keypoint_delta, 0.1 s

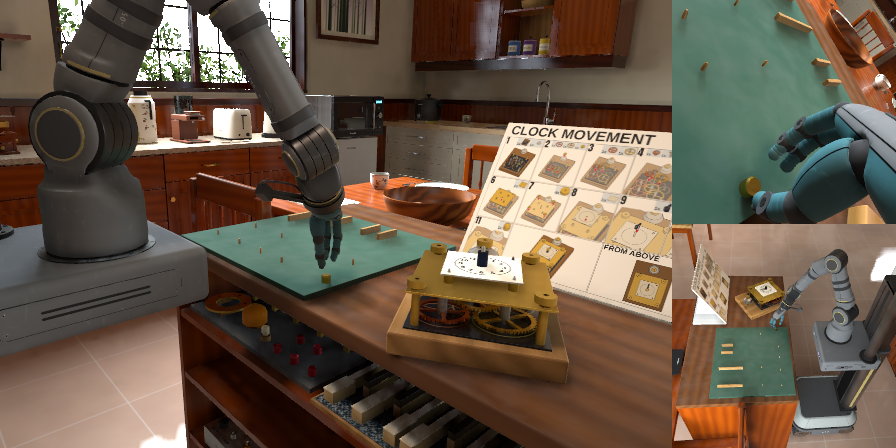R -13 269 784, 0 100 0, 31 0 95, 28, tips 12 20 104, 20 60 105, 5 60 105. Base. Camera 323, 0 26 97, 100 -1 0

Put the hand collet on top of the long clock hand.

R501519500498500496501500504t500500500i500500500m500500500 B500500500
